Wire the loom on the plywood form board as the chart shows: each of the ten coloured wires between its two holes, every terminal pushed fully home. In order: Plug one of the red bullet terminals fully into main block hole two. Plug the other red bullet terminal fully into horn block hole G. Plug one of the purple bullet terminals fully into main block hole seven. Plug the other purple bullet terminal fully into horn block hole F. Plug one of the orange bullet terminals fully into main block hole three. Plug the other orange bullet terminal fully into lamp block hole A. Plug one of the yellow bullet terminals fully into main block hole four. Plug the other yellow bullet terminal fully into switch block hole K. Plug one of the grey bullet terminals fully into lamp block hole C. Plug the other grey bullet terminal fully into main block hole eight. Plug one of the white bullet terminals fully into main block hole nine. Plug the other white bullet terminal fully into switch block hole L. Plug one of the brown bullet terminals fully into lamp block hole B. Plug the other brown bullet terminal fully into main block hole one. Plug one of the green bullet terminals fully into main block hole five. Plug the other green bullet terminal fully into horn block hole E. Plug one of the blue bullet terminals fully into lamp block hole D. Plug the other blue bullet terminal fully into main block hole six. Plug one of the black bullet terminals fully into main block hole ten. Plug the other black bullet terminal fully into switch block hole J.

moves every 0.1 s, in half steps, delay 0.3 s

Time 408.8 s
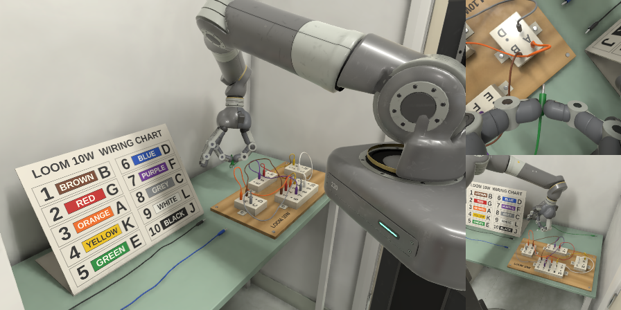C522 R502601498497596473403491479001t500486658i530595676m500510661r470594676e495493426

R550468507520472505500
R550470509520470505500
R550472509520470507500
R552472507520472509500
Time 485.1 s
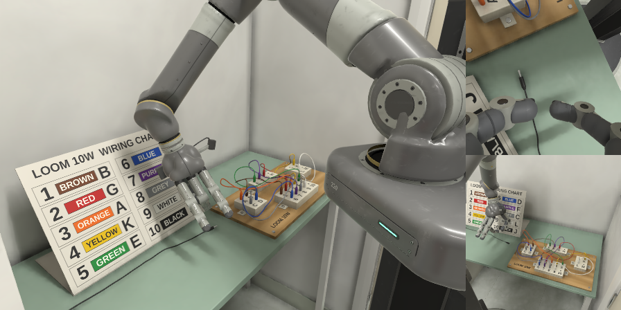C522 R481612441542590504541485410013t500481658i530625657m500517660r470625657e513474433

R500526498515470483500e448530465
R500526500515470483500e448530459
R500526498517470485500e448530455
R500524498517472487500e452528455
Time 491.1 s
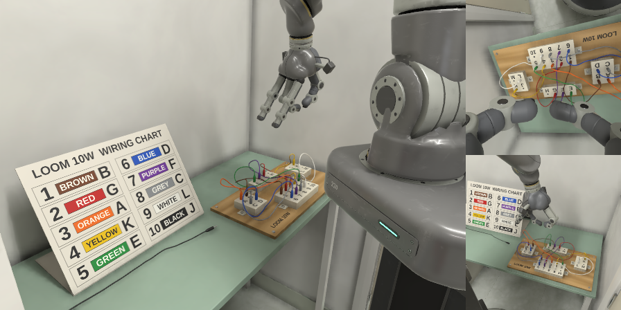C522 R551555484514596523418524448013t500481658i530625657m500517660r470625657e563428393

R533494520520518501500
R531494520520518503500
R527494518520516505500
R527494518520516507500
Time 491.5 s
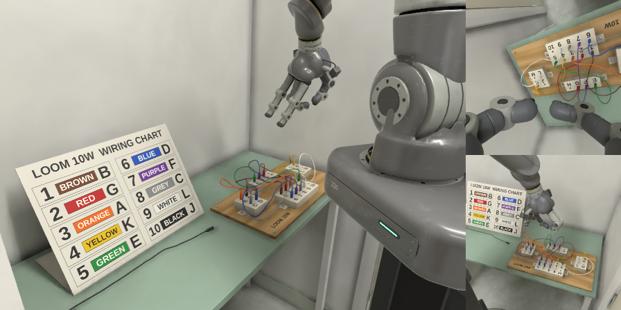C522 R559554489517593533412530463013t500481658i530625657m500517660r470625657e564428390

R525494513520516509500
R521494511519516511500
R517492511519514513500
R516494509517514515500
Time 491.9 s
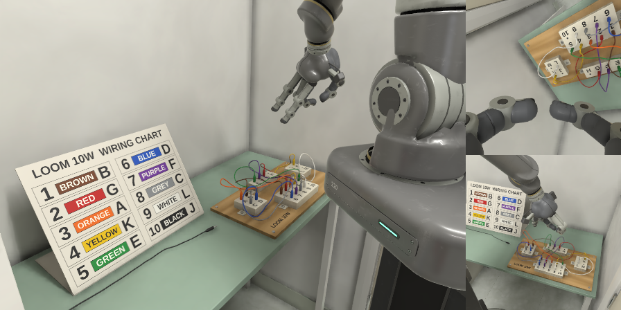C522 R565553494518588544407530480013t500481658i530625657m500517660r470625657e565427388

R514496505515514517500
R508498502515514519500
R504498498513512521500
R500500494511512523500
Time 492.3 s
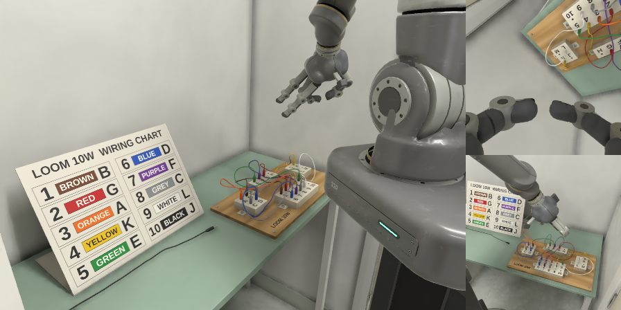C522 R569551496514583554402521494013t500481658i530625657m500517660r470625657e566427386

R496502492509510525500
R484506493509500523500
R462510502505478512500e489502509
R440516507502452496500e475504525
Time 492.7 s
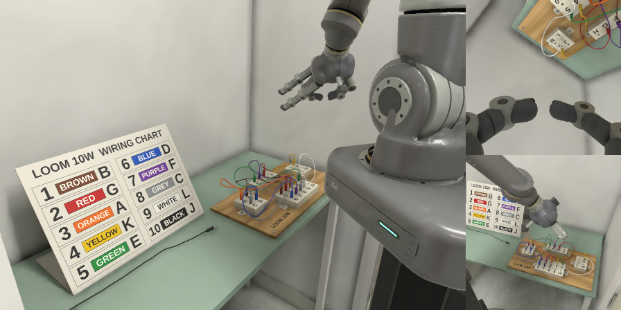C522 R569551495506580560400504505013t500481658i530625657m500517660r470625657e568426383

R416526505499428484500e464508536
R410534493495416480500e458510540
R425538476491422479500e460510536
R440540459489426479500e462510532
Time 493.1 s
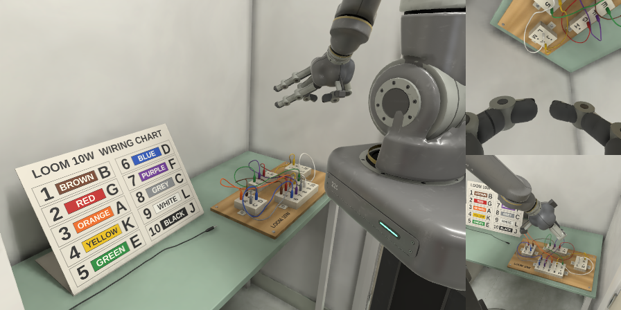C522 R561553496490578562401499485013t500481658i530625657m500517660r470625657e564427387

R451544445485428479500e460512530
R464546434481430479500e458514528
R474544428477436481500e450516525
R477534441477458487500e447518519
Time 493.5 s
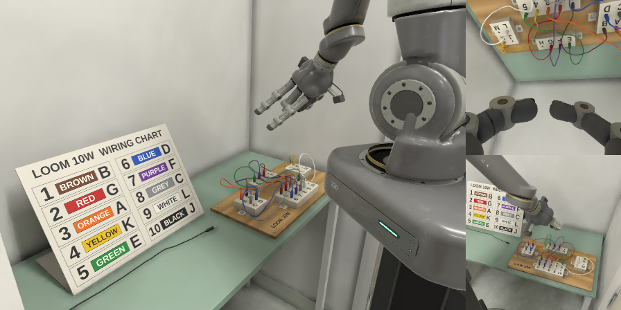C522 R544562489471585544428511431013t500481658i530625657m500517660r470625657e555429394

R474522462480482491500e447516509
R471514478486494493500e450514501
R471508482490498495500e452514497
R473506482490498493500e452514493
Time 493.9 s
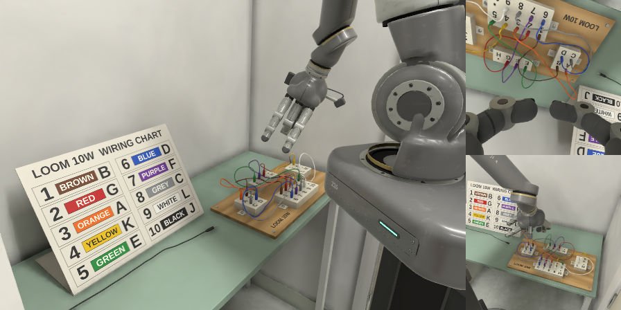C522 R538571474470594518461505408013t500481658i530625657m500517660r470625657e544433397

R473504482490498493500e455514489
R473504482492498494500e457516485
R477502485494498494500e457514483
R477498485494498492500e457514482
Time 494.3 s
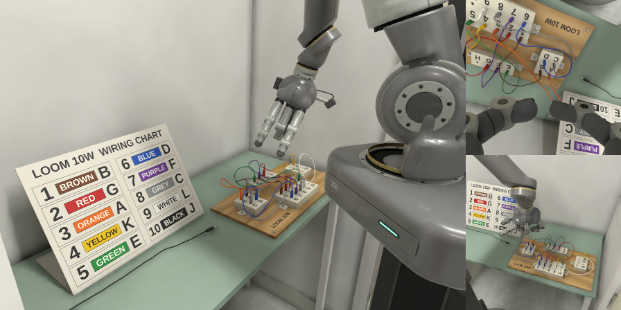C522 R532572470475596509464499407013t500481658i530625657m500517660r470625657e534436396

R477496485494498492500e459514478
R479496485494498492500e463516476
R481494487496498494500e465514474
R481492487498498494500e465514474
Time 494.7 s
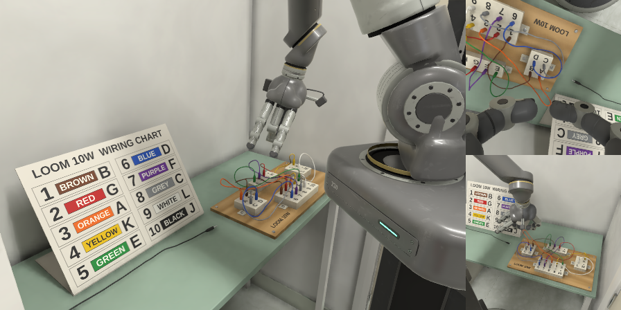C522 R527572466480598504465497406013t500481658i530625657m500517660r470625657e525439391

R479492487498498494500e470512472
R481492487498498492500e472512472
R483490489498498492500e474512472
R483488489498498494500e476512473
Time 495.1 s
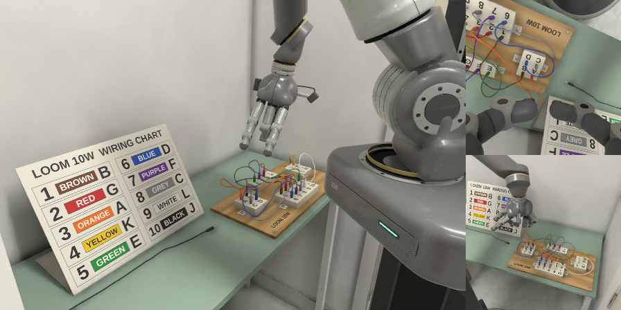C522 R523571463485599502466497406013t500481658i530625657m500517660r470625657e518442385

R483488489500500494500e480512473
R485490489500500494500e482512473
R484490491500498496500e483512475
R486490491500498496500e485512475
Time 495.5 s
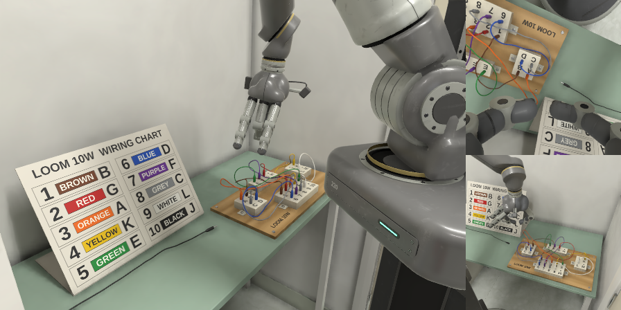C522 R519569460490600501467498406013t500481658i530625657m500517660r470625657e512444378

R486490491500498496500e487508477
R486490491500498496500e487508477
R488490491500500496500e489508479
R490492493500500496500e491506481
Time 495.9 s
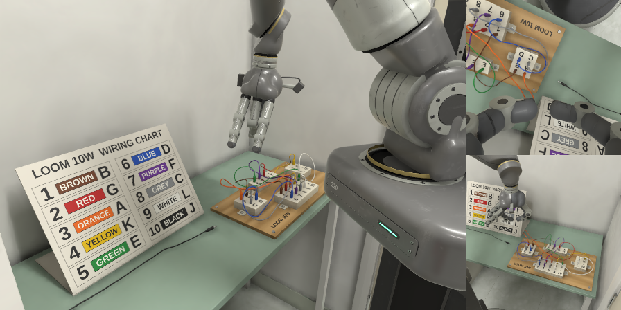C522 R516566458494600502468500405013t500481658i530625657m500517660r470625657e509446373

R492492496e493504484
R494494496502500498500
R494494496
R494496496500498498500
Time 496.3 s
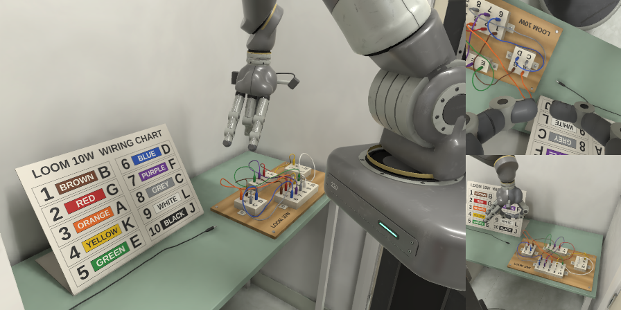C522 R513564457497600502468501405013t500481658i530625657m500517660r470625657e507448369

R496496498
hold
hold
R498504498500498498500
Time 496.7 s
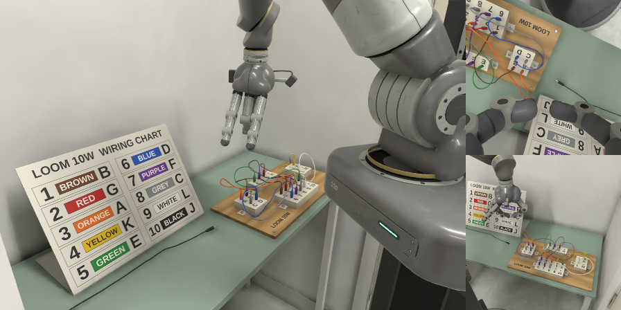C522 R512563456498600503469502405013t500481658i530625657m500517660r470625657e507448366

R488518495496488494500
R478534491495476488500
R477542489495470486500
R477542487495470484500
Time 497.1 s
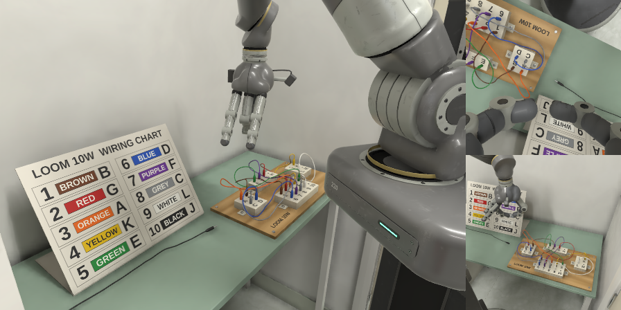C522 R512564455499600502471502404013t500481658i530625657m500517660r470625657e506449367

R477542487495470484500
R475542489497468484500
R477542489497470484500
R477542489499470484500
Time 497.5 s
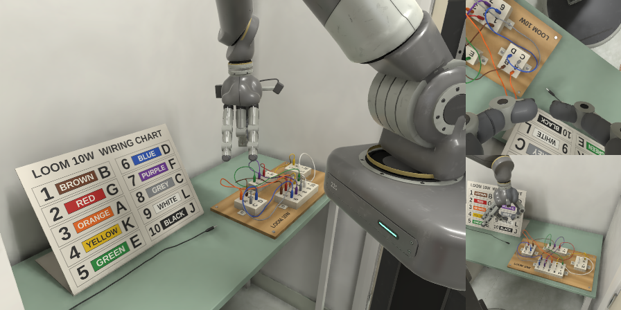C522 R507573453511599499493500400013t500481658i530625657m500517660r470625657e498457367

R477542489499470484500
R475540487501468484500
R477542487501468484500
R477542489503470486500
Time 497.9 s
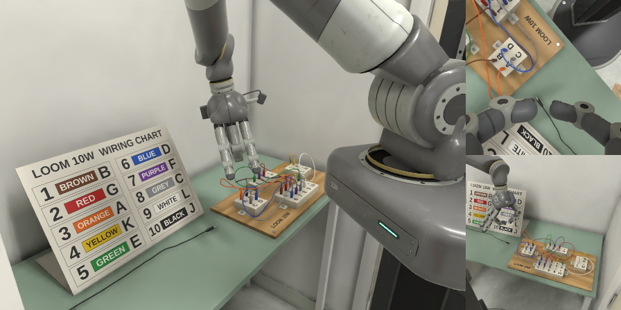C522 R502582450524597502516498401013t500481658i530625657m500517660r470625657e491466364

R477542489505470484500
R477542489505468484500
R477542487505468484500
R477542489507468486500
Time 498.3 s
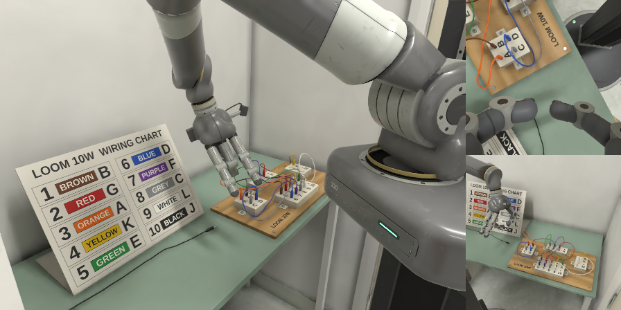C522 R497591448534594510539495408013t500481658i530625657m500517660r470625657e485476357

R477542489507468486500
R477542489509468486500
R479542489509468486500
R479542489509468486500
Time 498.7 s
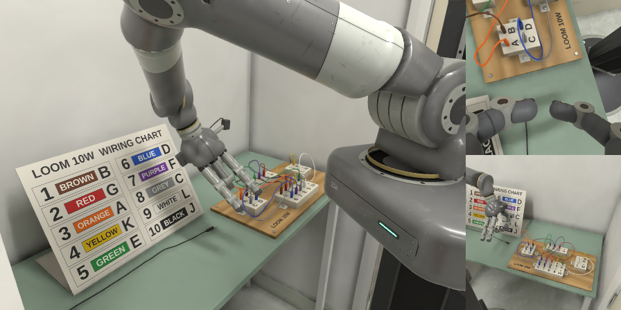C522 R492601446541588523560493420013t500481658i530625657m500517660r470625657e482487348

R477542489511468489500
R477542489513468489500
R479542487513468489500
R481542489513470491500
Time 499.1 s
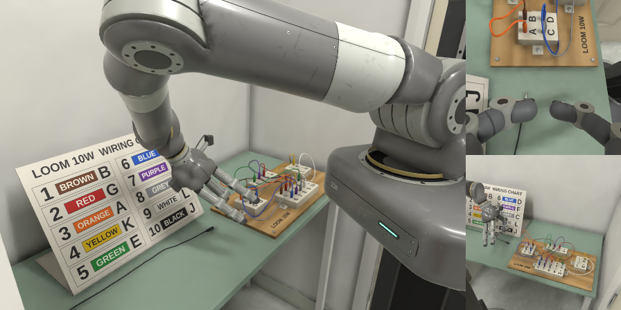C522 R487610444542582539576491436013t500481658i530625657m500517660r470625657e481500337

R482542491510476493500
R484538493506482494500
R490522495
hold
